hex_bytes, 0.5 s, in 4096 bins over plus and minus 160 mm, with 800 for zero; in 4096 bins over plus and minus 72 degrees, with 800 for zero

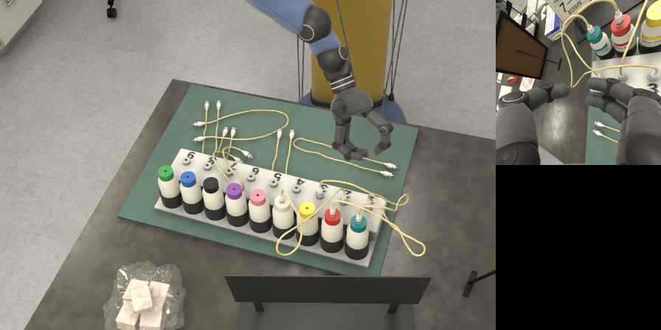R 199 1331 1121, 32 69 -65, -77 59 25, 26, tips 0 -25 159, 15 24 160, -15 24 160. Base. Camera 1548, -6 77 64, 100 8 0

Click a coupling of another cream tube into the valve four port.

5977B770A5807ADAA8D34800800800800800800800800800800800800
